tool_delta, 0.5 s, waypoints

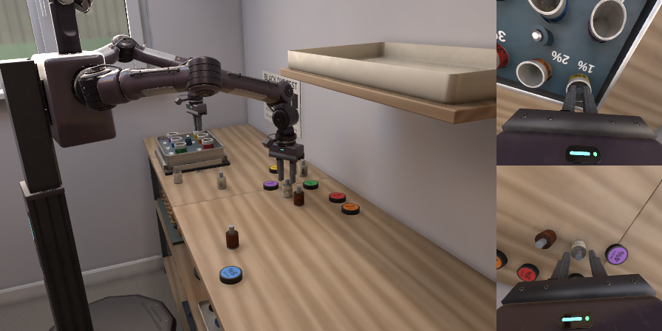R 100 521 1318, 0 100 0, -76 0 65, 36. L -254 482 1880, 0 100 0, -56 0 83, 12. Base. Camera 587, -2 33 94, 100 6 0

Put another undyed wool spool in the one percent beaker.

R500499500500500500464 L500500505500500500515 B500500500
